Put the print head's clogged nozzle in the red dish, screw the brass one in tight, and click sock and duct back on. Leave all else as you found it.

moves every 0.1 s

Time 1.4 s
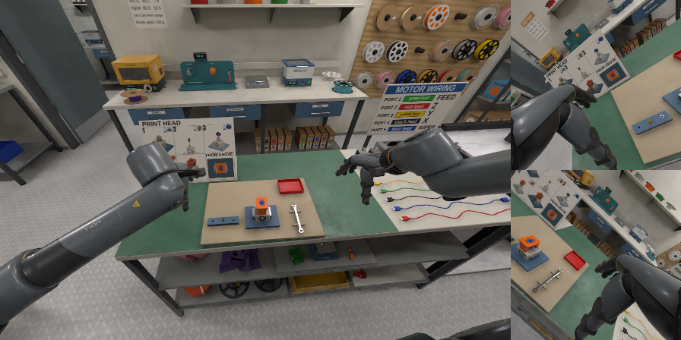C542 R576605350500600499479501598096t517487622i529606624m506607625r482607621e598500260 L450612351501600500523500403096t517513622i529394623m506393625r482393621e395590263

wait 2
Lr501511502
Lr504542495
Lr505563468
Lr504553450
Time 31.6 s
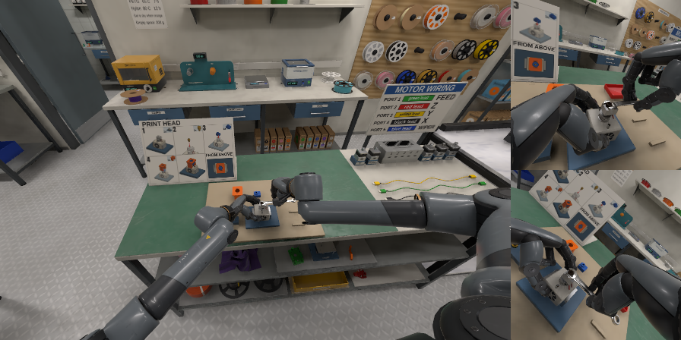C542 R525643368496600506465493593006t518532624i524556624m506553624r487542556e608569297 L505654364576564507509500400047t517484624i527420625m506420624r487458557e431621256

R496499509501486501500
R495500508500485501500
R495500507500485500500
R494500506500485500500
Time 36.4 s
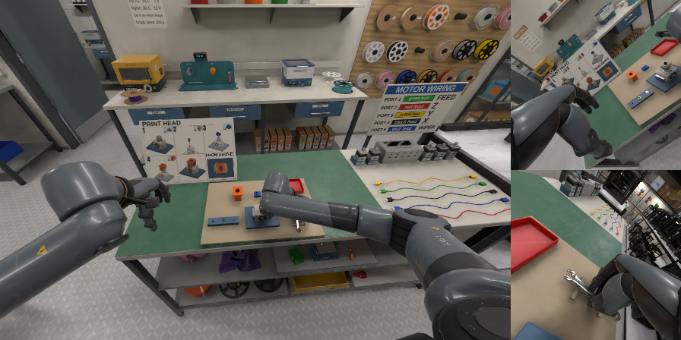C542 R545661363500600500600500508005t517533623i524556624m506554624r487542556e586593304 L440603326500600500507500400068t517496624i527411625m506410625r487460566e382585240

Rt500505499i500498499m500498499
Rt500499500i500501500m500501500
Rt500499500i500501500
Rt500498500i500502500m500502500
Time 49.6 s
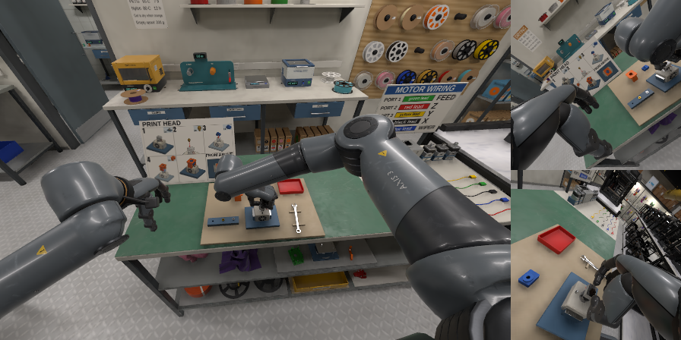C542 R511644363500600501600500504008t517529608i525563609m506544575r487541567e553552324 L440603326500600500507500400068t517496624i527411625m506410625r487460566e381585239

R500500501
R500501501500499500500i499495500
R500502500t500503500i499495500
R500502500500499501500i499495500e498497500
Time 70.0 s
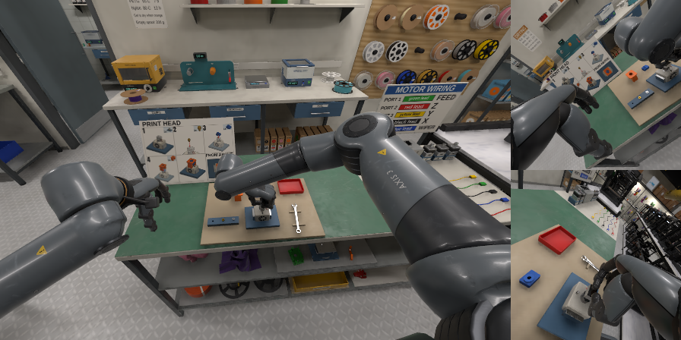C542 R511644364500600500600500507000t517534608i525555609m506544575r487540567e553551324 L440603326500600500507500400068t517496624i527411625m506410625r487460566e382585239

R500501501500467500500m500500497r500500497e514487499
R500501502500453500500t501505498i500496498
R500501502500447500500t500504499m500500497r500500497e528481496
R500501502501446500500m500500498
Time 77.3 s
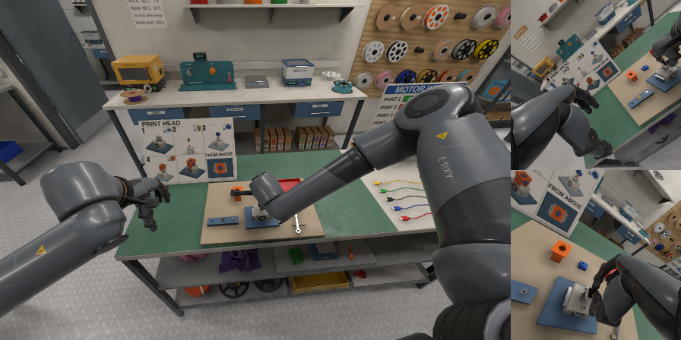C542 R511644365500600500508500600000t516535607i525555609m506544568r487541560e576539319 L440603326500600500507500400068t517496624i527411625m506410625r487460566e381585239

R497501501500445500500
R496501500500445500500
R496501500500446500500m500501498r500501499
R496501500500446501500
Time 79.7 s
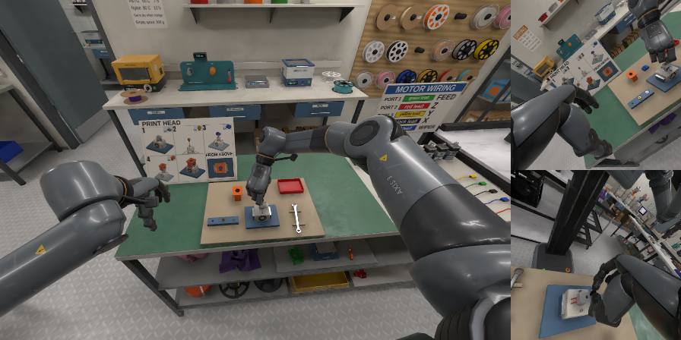C542 R509638365500600500453500412000t517534608i525554609m506545564r486542557e559553324 L440603326500600500507500400068t517496624i527411625m506410625r487460566e382585240

hold
hold
hold
R505499506500507500500
R510499512500515500500
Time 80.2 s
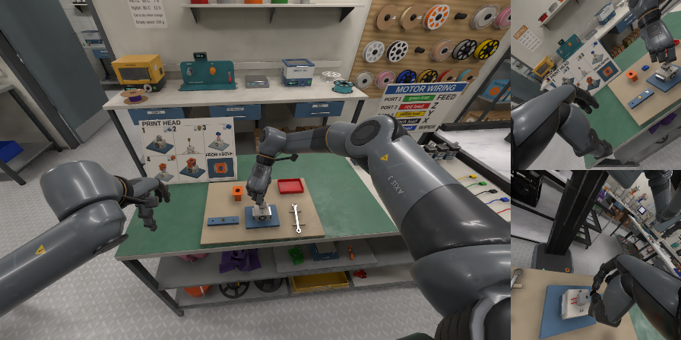C542 R509638365500600500450500413000t517534608i525554609m506545564r486542557e560552324 L440603326500600500507500400068t517496624i527411625m506410625r487460566e382585240

R515500518500523500500
R518501521500527500500
R519501523500529500500t503507496
R519501523500530500500
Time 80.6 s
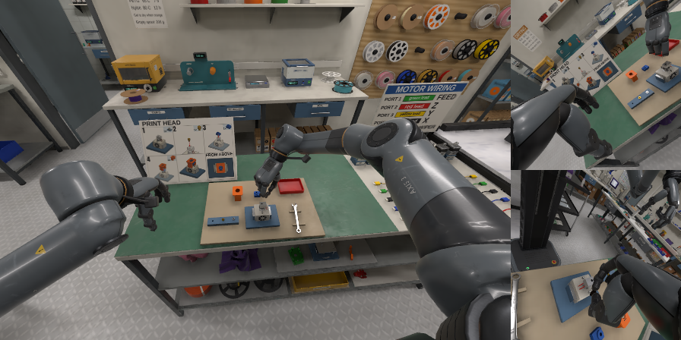C542 R516638374501600499421500438000t517534608i525554609m506545564r486542557e568554323 L440603326500600500507500400068t517496624i527411625m506410625r487460566e381585239

R520502525501530500500
R521505525501530500500e518500496
R522507526500530501500e515502495
R523510527500530501500
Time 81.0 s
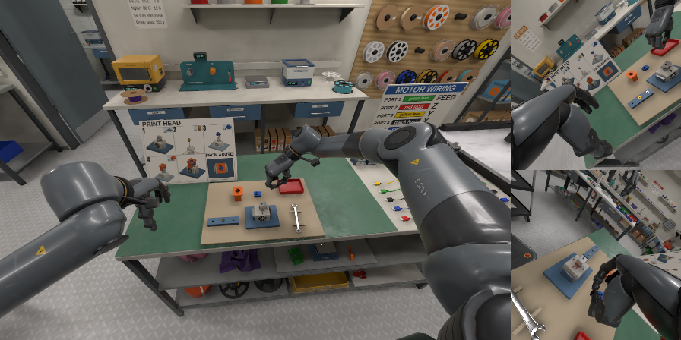C542 R526640385500600499402500479000t517534608i525554609m506545564r486542557e575555321 L440603326500600500507500400068t517496624i527411625m506410625r487460566e382585239

R524514530501530500500
R525516532501530500500
R526520532501529500500
R525522531501527500500
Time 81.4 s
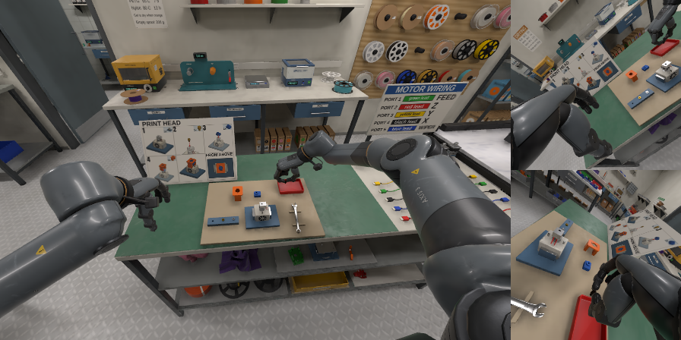C542 R537647398500600499403500524000t517534608i525554609m506545564r486542557e578561320 L440603326500600500507500400068t517496624i527411625m506410625r487460566e382585239

R520519525500522500500
R515514519500516500500
R507508510501508499500
hold
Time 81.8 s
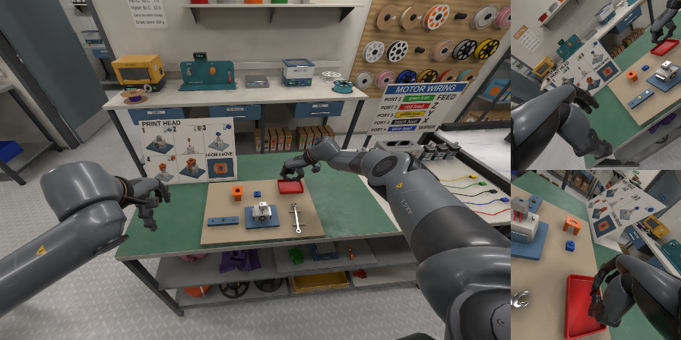C542 R543653406500600499411501546000t517534608i525554609m506545564r486542557e575569319 L440603326500600500507500400068t517496624i527411625m506410625r487460566e382585239

R500499500501500500500
R500499500
R500501500
R501508501500501500500
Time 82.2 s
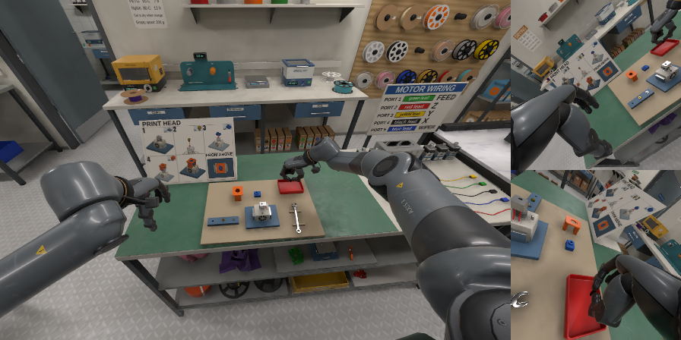C542 R543653406500600500412500547000t517534608i525554609m506545564r486542557e575569319 L440603326500600500507500400068t517496624i527411625m506410625r487460566e382585239

R502514502
R502517501
R502517500
R502515500e484524495
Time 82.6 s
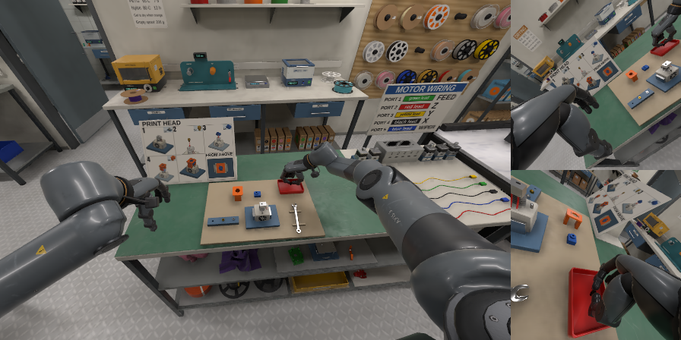C542 R544660407500600499412500547000t517534608i525554609m506545564r486542557e570579318 L440603326500600500507500400068t517496624i527411625m506410625r487460566e382585239

R500510500t503505498i500495497e486518496
Rt501502499i500498499e492509497
R499501500t500499500i500501500
Ri500502500
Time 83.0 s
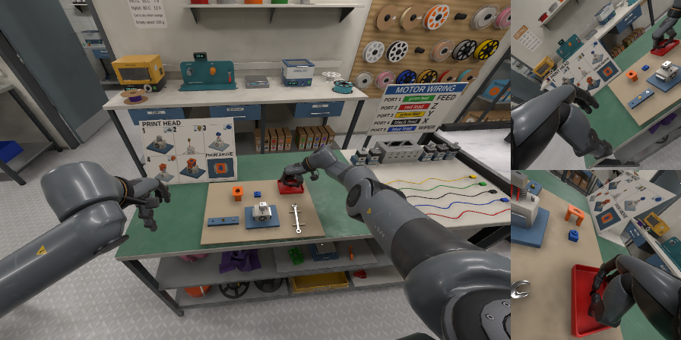C542 R544662407500600500412500547000t518533608i525554609m506545564r486542557e566584316 L440603326500600500507500400068t517496624i527411625m506410625r487460566e382585239

Rt499497500i500503500e502496502
Rt500496500i501505500m500500501r500500501
Rt500494500i501508500m500499505r500499505
Rt500497500m500498507
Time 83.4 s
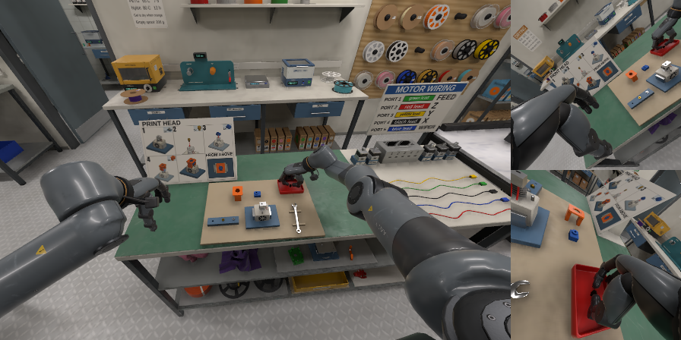C542 R544662407500600500412500547006t517530607i525559609m506544565r487542558e567583317 L440603326500600500507500400068t517496624i527411625m506410625r487460566e382585239

Rt500499500m500499507r500499505
R501498500t500501500m500500506r500499505
R501489500m500501504r500499505
R498476499e523458510
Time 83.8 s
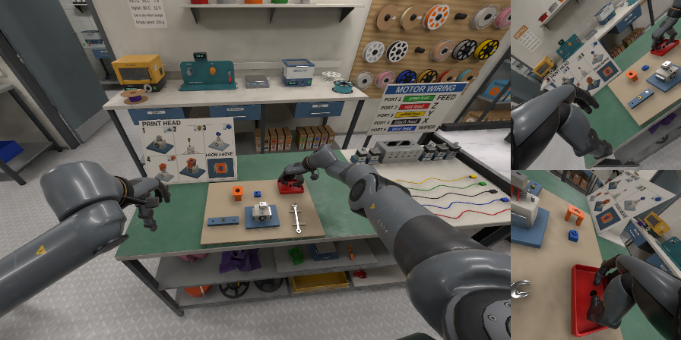C542 R545661407500600499412500548008t517529607i525563609m506543574r487540565e569578318 L440603326500600500507500400068t517496624i527411625m506410625r487460566e382585239

R488465493500496500500e525454506
R478464485500492500500m500500501
R468467479500488500500
R462474475500486500500
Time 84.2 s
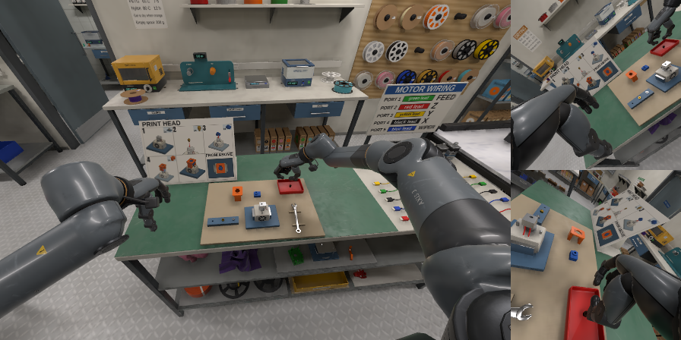C542 R536647402500600500408500538008t517529607i525563609m506544575r487540567e577559320 L440603326500600500507500400068t517496624i527411625m506410625r487460566e381585239

R459479473500485500500
R459481473499485500500
R459485472499485500500
R458490471499485500500
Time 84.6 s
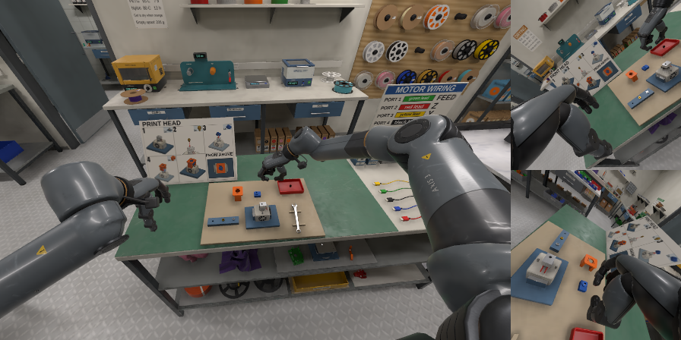C542 R518639390501600500401500517008t517529607i525563609m506544575r487540567e577550320 L440603326500600500507500400068t517496624i527411625m506410625r487460566e382585239

R457496471499485500500
R457501471499485500500
R456504471500486500500
R457506472500486500500
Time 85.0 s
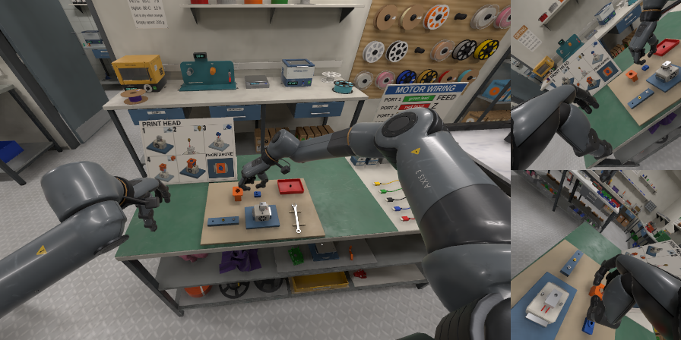C542 R499639377501600500400501495008t517529607i525563609m506544575r487540567e570548322 L440603326500600500507500400068t517496624i527411625m506410625r487460566e382585239

R457506472500486501500
R457507471500486501500
R458510472500486500500
R461514475500486500500
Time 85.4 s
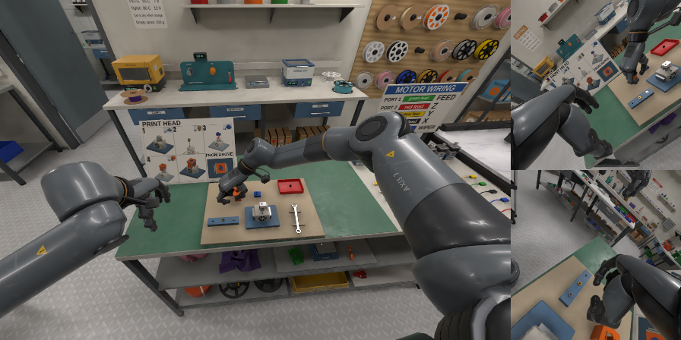C542 R481642366501600500404501474008t517529607i525563609m506544575r487540567e559551324 L440603326500600500507500400068t517496624i527411625m506410625r487460566e382585239

R471523481500489500500
R483531488500492500500
R493530494500495500500
R498523499500497501500
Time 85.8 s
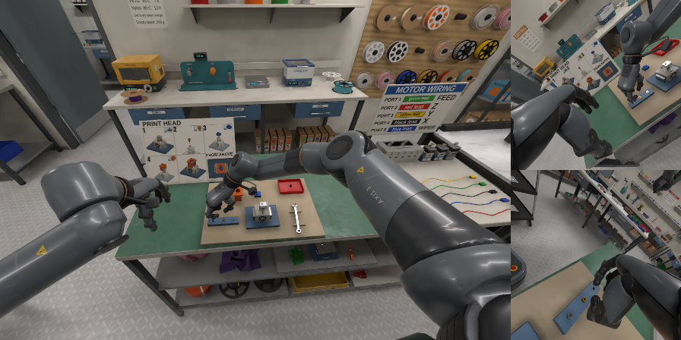C542 R472653360501600500408501461008t517529607i525563609m506544575r487540567e549561323 L440603326500600500507500400068t517496624i527411625m506410625r487460566e382585239

R500512501
R500504500
hold
hold
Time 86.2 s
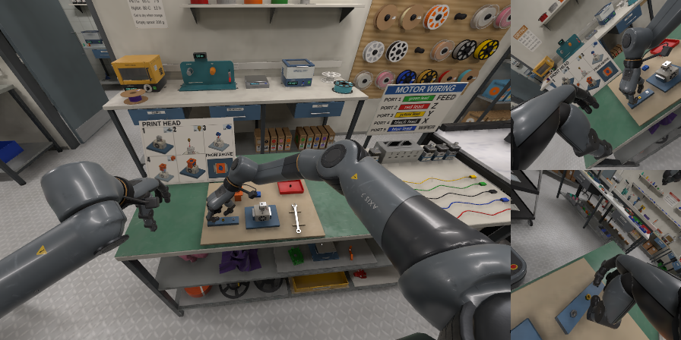C542 R472657360500600500408500460008t517529607i525563609m506544575r487540567e548564323 L440603326500600500507500400068t517496624i527411625m506410625r487460566e382585239

R501507501
R501514501
R500514500
R500509501
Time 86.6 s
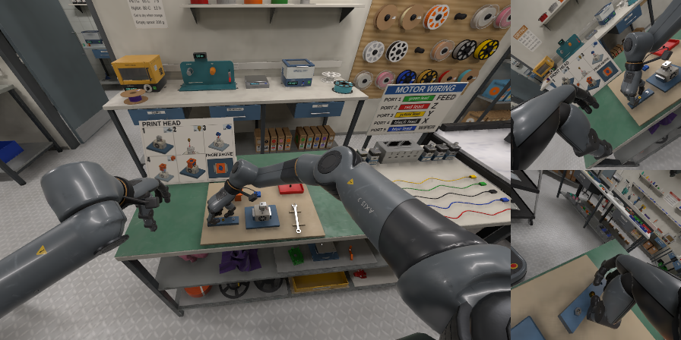C542 R472661360500600500408500460008t517529607i525563609m506544575r487540567e546568322 L440603326500600500507500400068t517496624i527411625m506410625r487460566e382585239

R500505500
hold
hold
Rt500502500i500497500
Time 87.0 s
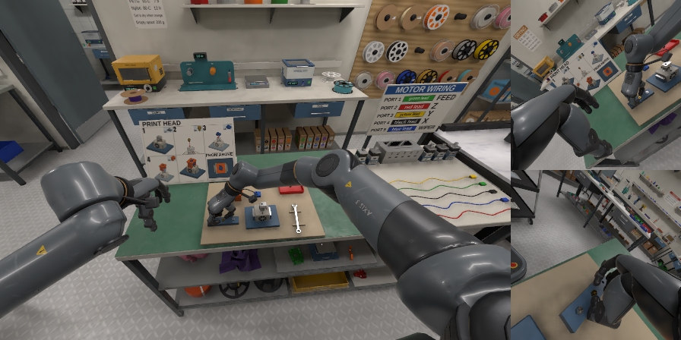C542 R472662360500600500408500460008t517529607i525563609m506544575r487540567e546569322 L440603326500600500507500400068t517496624i527411625m506410625r487460566e382585239

Rt500504500i499495500
Rt500504500i499495500
Rt500503500i499495500
Rt500502500i499495500
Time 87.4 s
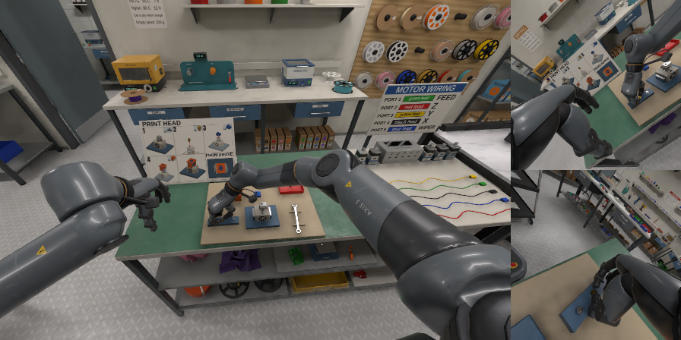C542 R472662360500600500408500460001t517533607i525557609m506544575r487540567e546569322 L440603326500600500507500400068t517496624i527411625m506410625r487460566e382585239

Rt500502500i499495500
Rt500503500i500494499
Rt500504500
Rt500501499i500498498m500500499
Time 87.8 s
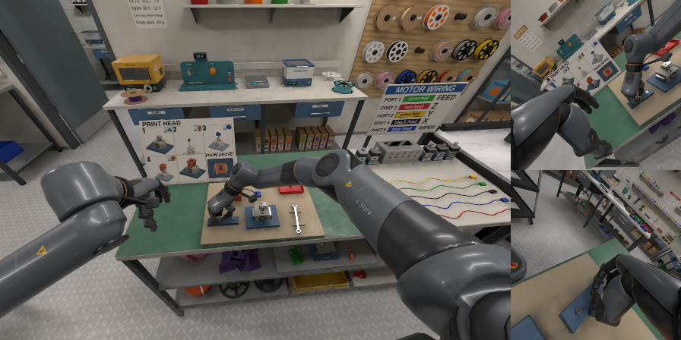C542 R472662360500600500408500460000t517534608i525554610m506544575r487540567e546569322 L440603326500600500507500400068t517496624i527411625m506410625r487460566e382585239

Rt501503498i500496497m500500497r500500497
hold
Rt501505498i500495498m500500497r500500497
Rm500500497r500500497
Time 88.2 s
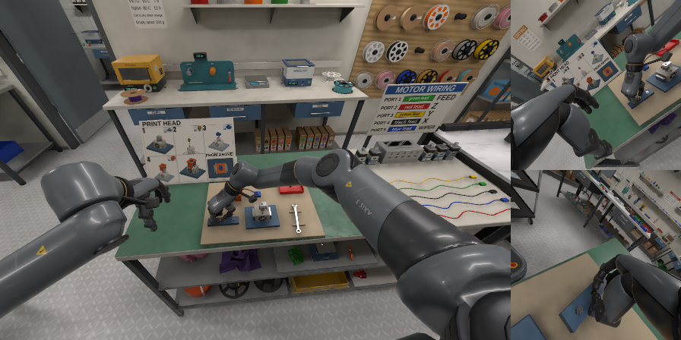C542 R472662360500600500408500460000t517534608i525554610m506544572r487540563e546569322 L440603326500600500507500400068t517496624i527411625m506410625r487460566e382585239

hold
Rm500500497r500500497
hold
R500498500m500500497r500501497
R500495500e499493502
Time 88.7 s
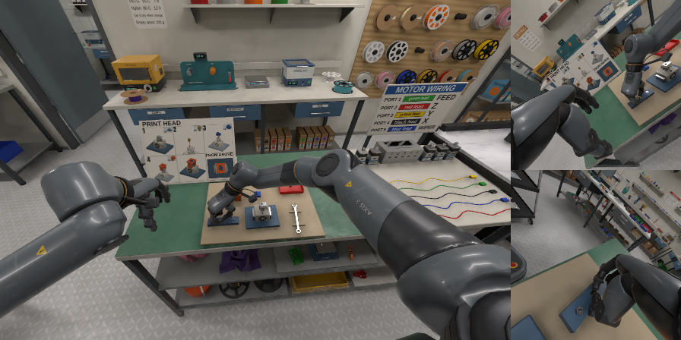C542 R472662360500600500408500460000t517534608i525554610m506544568r487541560e546569322 L440603326500600500507500400068t517496624i527411625m506410625r487460566e382585239

R500492500
R500491500i500495497m500501498r500501499
R500489500
R501488500
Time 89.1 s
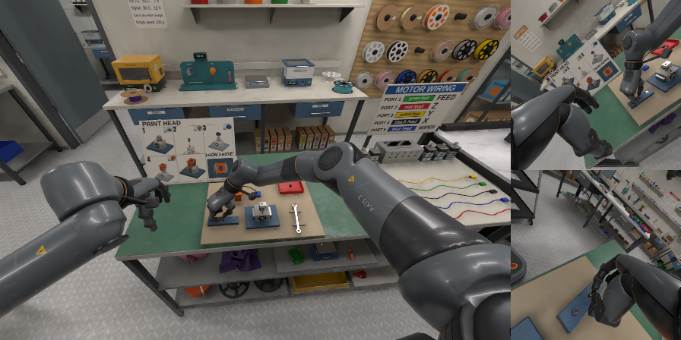C542 R472658360500600500408500460000t517534608i525554610m506545565r487542558e547565323 L440603326500600500507500400068t517496624i527411625m506410625r487460566e382585239

R501492500
hold
hold
R499500499
R501498499
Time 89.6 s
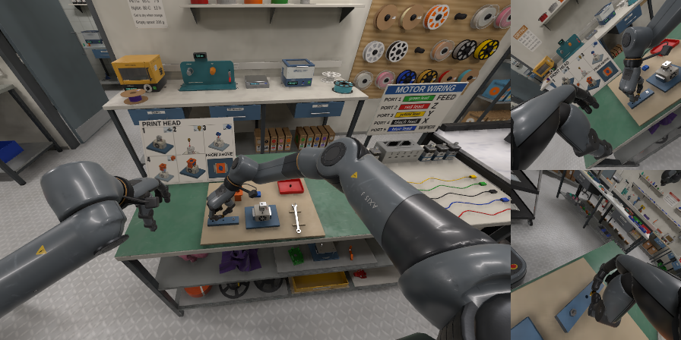C542 R472656360500600500408500460000t517534608i525554610m506545565r487542558e548563323 L440603326500600500507500400068t517496624i527411625m506410625r487460566e382585239

R507490501
R516479503
R525469504
R533466504
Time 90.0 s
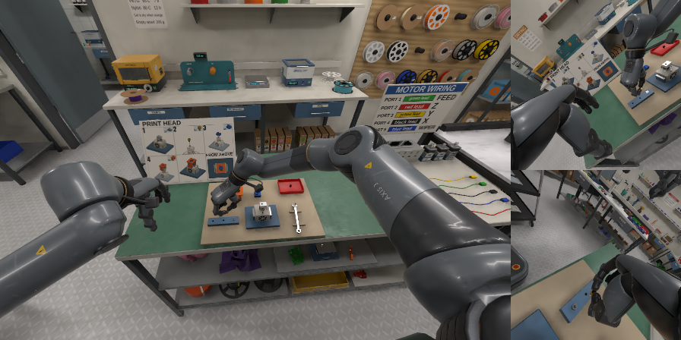C542 R478648361500600500408500460000t517534608i525554610m506545565r487542558e555556324 L440603326500600500507500400068t517496624i527411625m506410625r487460566e382585239

R542470505
R548479506499499499500
R550489507
R547497507
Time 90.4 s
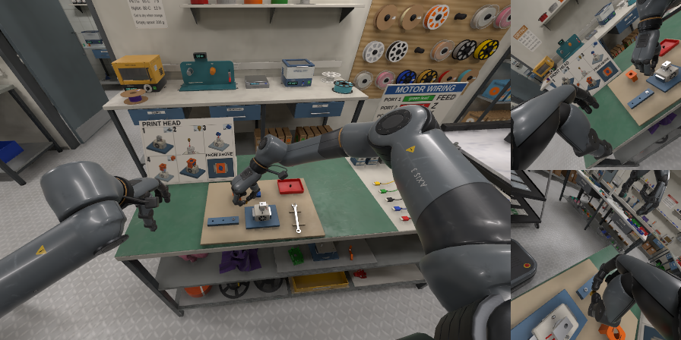C542 R497638364500600500408500460000t517534608i525554610m506545565r487542558e569547322 L440603326500600500507500400068t517496624i527411625m506410625r487460566e381585239

R536505505
R523507504500500500500
R511505502
R503502500
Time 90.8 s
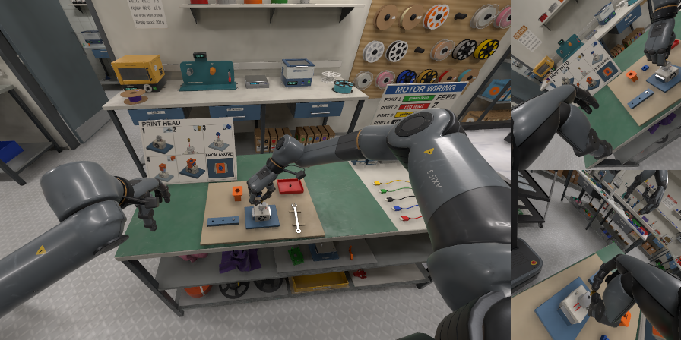C542 R509641365500600500409500460000t517534608i525554610m506545565r487542558e575548320 L440603326500600500507500400068t517496624i527411625m506410625r487460566e381585239

hold
hold
R500502501
R501504502
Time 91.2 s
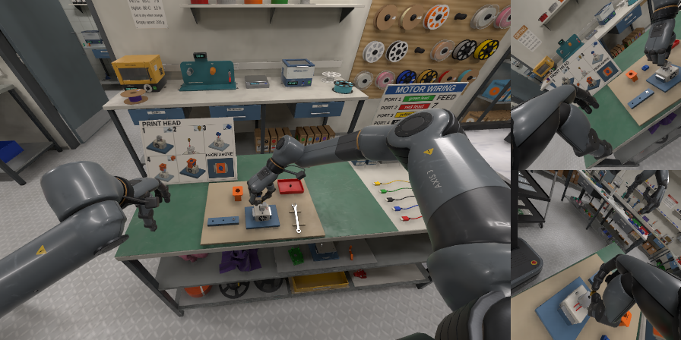C542 R509641365500600500409500460000t517534608i525554610m506545565r487542558e575548321 L440603326500600500507500400068t517496624i527411625m506410625r487460566e382585239

R500504502
R500503501
R500503500
R500503500
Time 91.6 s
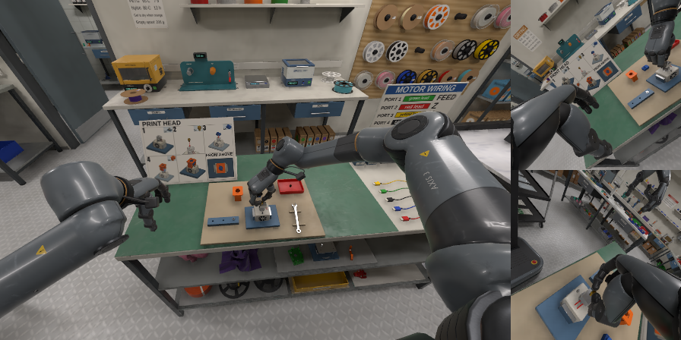C542 R509643365500600500409500460000t517534608i524553610m506545565r487542558e575549321 L440603326500600500507500400068t517496624i527411625m506410625r487460566e382585239

hold
hold
hold
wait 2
R500501500500510500500t501507497i500493496e505493498
